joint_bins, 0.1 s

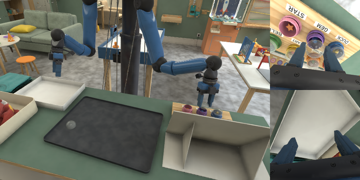R joints -10 5 125 0 -112 35, 478 -145 134, 31 5 -95, 39 90 18, 94. L joints 80 20 96 7 -109 -38, 189 694 93, 13 11 -99, -64 77 0, 46. Torso joints 665. Base. Camera 994 745 625, -71 -44 -55, -55 84 4

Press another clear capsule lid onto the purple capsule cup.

128 128 128 128 128 128 255 128 127 126 128 132 128 94 128 128 128 128
